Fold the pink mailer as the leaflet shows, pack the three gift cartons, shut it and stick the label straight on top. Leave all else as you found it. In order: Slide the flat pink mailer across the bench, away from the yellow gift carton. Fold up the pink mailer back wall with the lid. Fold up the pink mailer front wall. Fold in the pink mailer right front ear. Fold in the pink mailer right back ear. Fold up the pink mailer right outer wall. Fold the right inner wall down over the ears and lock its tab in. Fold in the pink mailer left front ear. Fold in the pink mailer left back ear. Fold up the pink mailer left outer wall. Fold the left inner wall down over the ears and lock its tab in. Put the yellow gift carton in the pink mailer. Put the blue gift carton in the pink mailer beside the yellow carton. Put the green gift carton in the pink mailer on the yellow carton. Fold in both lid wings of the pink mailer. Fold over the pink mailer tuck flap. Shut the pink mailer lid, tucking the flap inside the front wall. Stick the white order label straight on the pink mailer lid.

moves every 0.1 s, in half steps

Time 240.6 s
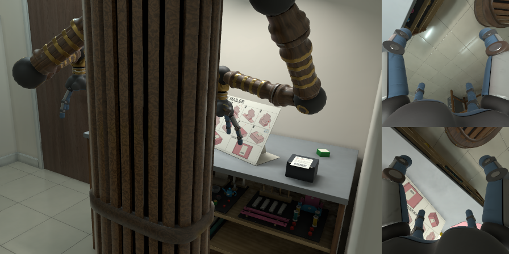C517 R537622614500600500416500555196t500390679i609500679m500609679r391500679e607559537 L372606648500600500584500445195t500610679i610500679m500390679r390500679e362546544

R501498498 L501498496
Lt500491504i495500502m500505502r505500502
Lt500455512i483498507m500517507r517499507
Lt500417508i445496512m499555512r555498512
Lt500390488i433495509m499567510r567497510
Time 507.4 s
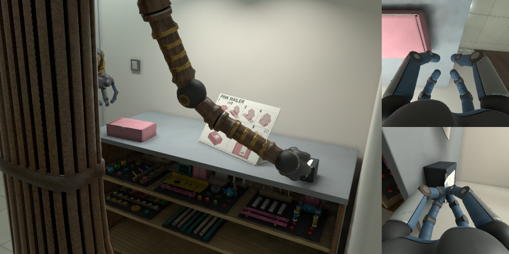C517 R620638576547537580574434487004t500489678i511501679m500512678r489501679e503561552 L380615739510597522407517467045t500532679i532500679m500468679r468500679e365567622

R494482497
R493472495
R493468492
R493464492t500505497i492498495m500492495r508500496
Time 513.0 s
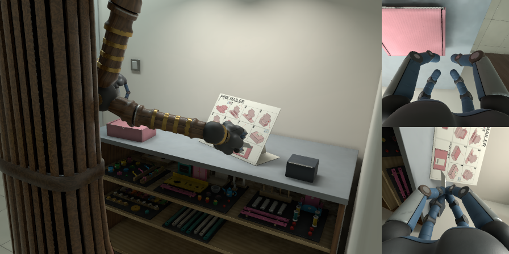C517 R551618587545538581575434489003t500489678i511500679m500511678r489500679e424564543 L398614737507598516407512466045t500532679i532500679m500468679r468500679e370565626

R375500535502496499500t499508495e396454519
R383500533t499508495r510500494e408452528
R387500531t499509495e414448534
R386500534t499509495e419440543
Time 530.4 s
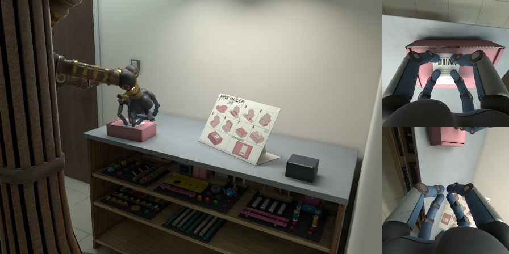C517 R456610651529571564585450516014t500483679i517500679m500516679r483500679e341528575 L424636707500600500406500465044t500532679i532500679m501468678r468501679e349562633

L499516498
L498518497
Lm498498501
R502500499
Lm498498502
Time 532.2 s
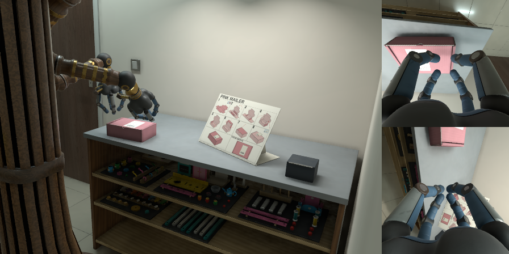C517 R455610651530571564585450516014t500483679i517500679m500516679r483500679e341528575 L393618712510598520407516467044t500532679i532500679m500468679r468500679e329570616

L392464512519500494500
L392462512521500493500
L392462512521500493500
L394462511521498493500
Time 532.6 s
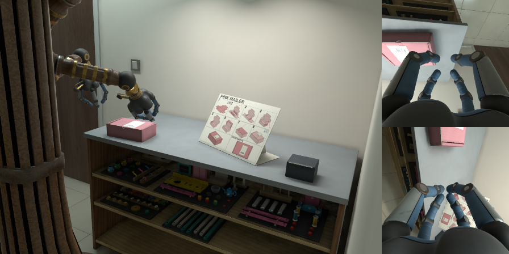C517 R456610651530571564585450516014t500483679i517500679m500516679r483500679e341528575 L370610716516593534408527471044t500532679i532500679m500468679r468500679e316571602

L423472509515498494500
L465488503
hold
L503500498501500502500
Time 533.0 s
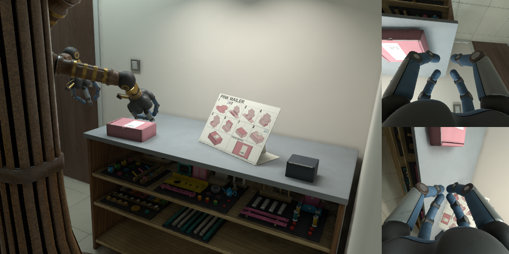C517 R456610651530571564585450516014t500483679i517500679m500516679r483500679e341528576 L362607717518591538409530471044t500532679i532500679m500468679r468500679e312571597

hold
hold
hold
hold
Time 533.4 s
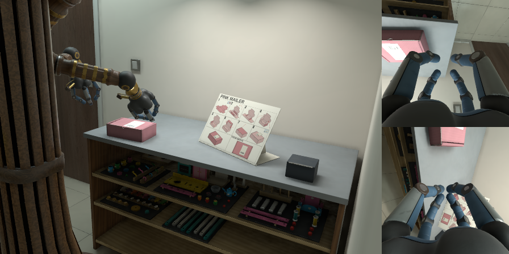C517 R456610651530571564585450516014t500483679i517500679m500516679r483500679e341528575 L362607717517591539409530471044t500532679i532500679m500468679r468500679e312571596

hold
hold
hold
hold
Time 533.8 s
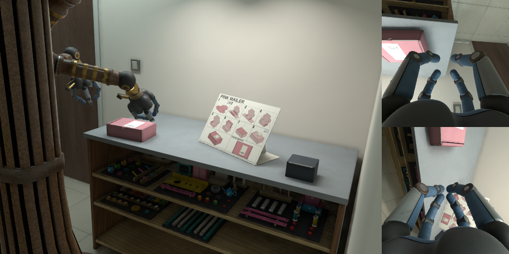C517 R456610651530571564585450516014t500483679i517500679m500516679r483500679e341528575 L362607717517591539409530471044t500532679i532500679m500468679r468500679e312571596

hold
hold
hold
hold
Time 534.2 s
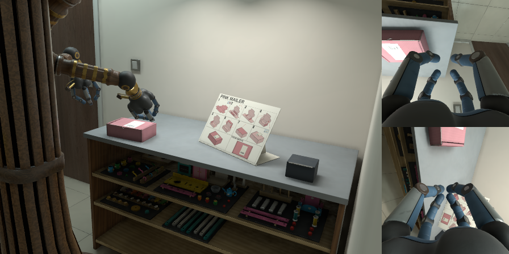C517 R456610651530571564585450516014t500483679i517500679m500516679r483500679e341528575 L362607717517591539409530471044t500532679i532500679m500468679r468500679e312571596

done
